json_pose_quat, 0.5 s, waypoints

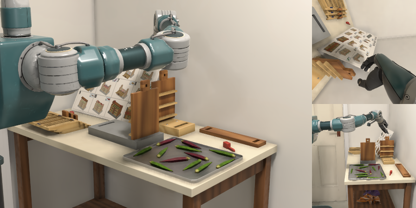R 731 100 1053, 63 2 -77, -3 100 0, 32, tips 15 23 125, 24 70 126, 7 70 125, -10 40 66, -22 39 59. Base. Camera -612 -1093 1342, 72 65 -25, 67 -74 0
{"arm": {"position": [0.731, 0.100, 1.053], "rotation": [0.337, -0.012, 0.942, 0.006], "gripper": 0.032, "thumb": [0.015, 0.023, 0.125], "index": [0.024, 0.070, 0.126], "middle": [0.007, 0.070, 0.125], "ring": [-0.010, 0.040, 0.066], "little": [-0.022, 0.039, 0.059]}, "base": [0.000, 0.000, 0.000]}

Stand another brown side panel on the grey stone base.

{"arm": {"position": [0.742, 0.103, 1.035], "rotation": [0.342, -0.008, 0.940, 0.005], "thumb": [0.015, 0.023, 0.124], "index": [0.023, 0.070, 0.126]}}
